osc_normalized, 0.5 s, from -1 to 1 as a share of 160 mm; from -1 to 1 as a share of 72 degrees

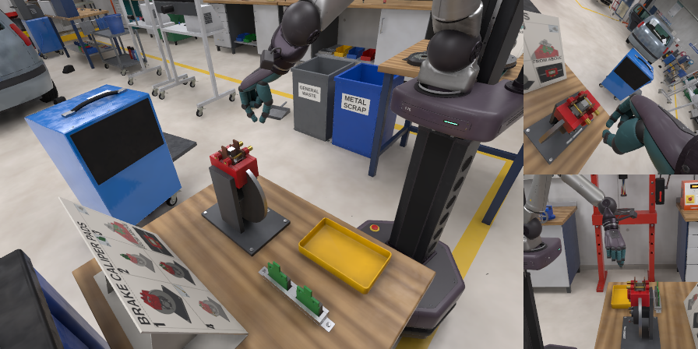R 554 -194 1126, 0 1 -100, 44 -90 -1, 0, tips 16 36 122, 16 56 123, 6 43 72, -10 40 65, -21 39 58. Base. Camera 905 360 1450, -42 -68 -61, -81 58 -10

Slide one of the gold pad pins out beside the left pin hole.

[0.119, -0.024, -0.113, 0.001, 0.000, -0.152, 0.80, 0.000, 0.000, 0.000, 0.000, 0.000, 0.000, 0.000, 0.000, 0.000, -0.006, 0.000, 0.002, 0.000, 0.000, 0.000, 0.000, 0.000, 0.000]
